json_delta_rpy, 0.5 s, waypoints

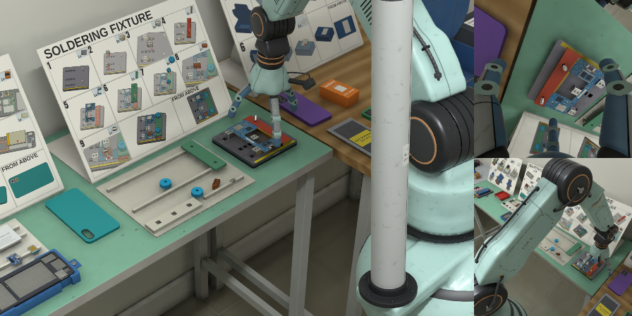R 486 -104 848, 2 0 -100, 0 100 0, 142, tips 0 -85 145, 74 43 145, -73 43 145. Base. Camera -574 972 1841, 59 -55 -59, -68 -74 1

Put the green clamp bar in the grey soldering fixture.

{"arm": {"position": {"x": 1.8, "y": 13.3, "z": 18.2}, "rotation": {"roll": -3.0, "pitch": 0.1, "yaw": -10.1}, "grip": 0.87, "thumb": {"thumb_x": 0.0, "thumb_y": 16.1, "thumb_z": 1.0}, "index": {"index_x": -14.3, "index_y": -8.1, "index_z": 1.1}, "middle": {"middle_x": 13.4, "middle_y": -8.0, "middle_z": 1.2}}}
